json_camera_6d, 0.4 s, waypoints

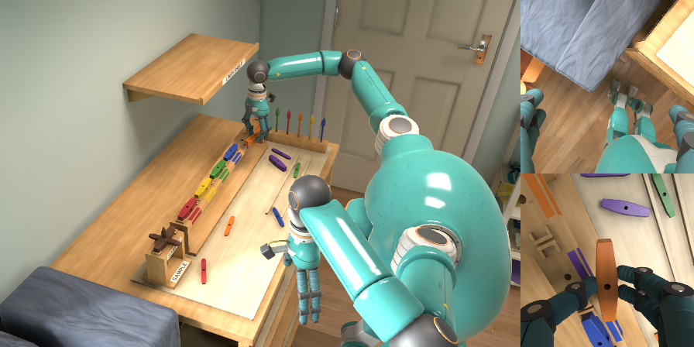R -16 -133 1721, -4 80 60, 75 42 -51, 17, tips 0 -17 145, 12 16 147, -12 17 147. L 76 227 1007, -4 81 59, -23 -58 78, 126, tips 0 75 145, 12 -74 147, -12 -74 147. Base. Camera 1063, 4 -81 -59
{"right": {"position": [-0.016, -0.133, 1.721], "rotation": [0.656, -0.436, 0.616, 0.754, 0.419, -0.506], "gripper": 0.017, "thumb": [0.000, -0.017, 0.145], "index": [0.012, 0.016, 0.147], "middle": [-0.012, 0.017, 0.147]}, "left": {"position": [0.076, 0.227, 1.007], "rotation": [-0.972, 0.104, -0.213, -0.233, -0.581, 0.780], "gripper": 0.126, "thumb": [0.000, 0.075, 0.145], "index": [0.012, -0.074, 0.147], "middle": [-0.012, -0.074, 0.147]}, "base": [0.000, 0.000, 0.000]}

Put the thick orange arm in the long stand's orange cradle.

{"right": {"position": [-0.020, -0.201, 1.809], "rotation": [0.432, -0.553, 0.713, 0.901, 0.290, -0.322], "gripper": 0.002, "thumb": [0.000, -0.005, 0.141], "index": [0.012, 0.006, 0.143], "middle": [-0.012, 0.007, 0.143]}, "left": {"position": [0.076, 0.227, 1.007], "rotation": [-0.972, 0.104, -0.213, -0.233, -0.580, 0.780], "gripper": 0.126, "thumb": [0.000, 0.075, 0.145], "index": [0.012, -0.074, 0.147], "middle": [-0.012, -0.074, 0.147]}, "base": [0.000, 0.000, 0.000]}
